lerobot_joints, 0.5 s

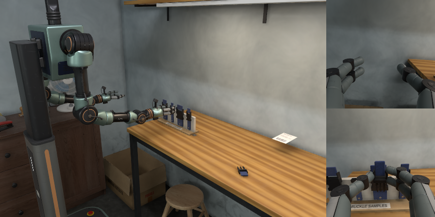R joints -7 -2 84 -2 13 90, 597 -218 164, 100 0 0, 0 -100 0, 21, tips 0 -21 146, 12 18 145, -12 18 146. L joints -18 6 92 12 16 84, 529 282 150, 100 3 -1, 3 -100 0, 64, tips 0 41 146, 12 -40 147, -12 -40 147. Torso joints 876. Base. Camera -423 -1455 724, 58 75 -33, 78 -62 -2
{"right_j1.pos": -7.0, "right_j2.pos": -2.5, "right_j3.pos": 84.2, "right_j4.pos": -2.3, "right_j5.pos": 12.6, "right_j6.pos": 89.6, "right_grip.pos": 17, "right_thumb_x.pos": 0.0, "right_thumb_y.pos": -20.5, "right_thumb_z.pos": 145.8, "right_index_x.pos": 11.5, "right_index_y.pos": 18.0, "right_index_z.pos": 145.3, "right_middle_x.pos": -11.5, "right_middle_y.pos": 17.9, "right_middle_z.pos": 145.6, "left_j1.pos": -18.1, "left_j2.pos": 6.0, "left_j3.pos": 91.6, "left_j4.pos": 12.4, "left_j5.pos": 16.0, "left_j6.pos": 83.9, "left_grip.pos": 51, "left_thumb_x.pos": 0.0, "left_thumb_y.pos": 41.1, "left_thumb_z.pos": 145.7, "left_index_x.pos": 11.5, "left_index_y.pos": -39.7, "left_index_z.pos": 146.7, "left_middle_x.pos": -11.5, "left_middle_y.pos": -39.8, "left_middle_z.pos": 147.0, "t1.pos": 876.1, "forward.pos": 0.0, "left.pos": 0.0, "turn_left.pos": 0.0}

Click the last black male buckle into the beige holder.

{"right_j1.pos": -7.0, "right_j2.pos": -2.0, "right_j3.pos": 84.1, "right_j4.pos": -2.1, "right_j5.pos": 12.7, "right_j6.pos": 90.1, "right_grip.pos": 5, "right_thumb_x.pos": 0.0, "right_thumb_y.pos": 3.4, "right_thumb_z.pos": 136.1, "right_index_x.pos": 11.5, "right_index_y.pos": -1.6, "right_index_z.pos": 137.3, "right_middle_x.pos": -11.5, "right_middle_y.pos": -0.7, "right_middle_z.pos": 138.4, "left_j1.pos": -18.1, "left_j2.pos": 5.5, "left_j3.pos": 91.8, "left_j4.pos": 12.2, "left_j5.pos": 15.8, "left_j6.pos": 83.5, "left_grip.pos": 51, "left_thumb_x.pos": 0.0, "left_thumb_y.pos": 41.3, "left_thumb_z.pos": 145.7, "left_index_x.pos": 11.5, "left_index_y.pos": -40.0, "left_index_z.pos": 146.7, "left_middle_x.pos": -11.5, "left_middle_y.pos": -40.0, "left_middle_z.pos": 146.9, "t1.pos": 876.1, "forward.pos": -8.8, "left.pos": 77.2, "turn_left.pos": 0.0}
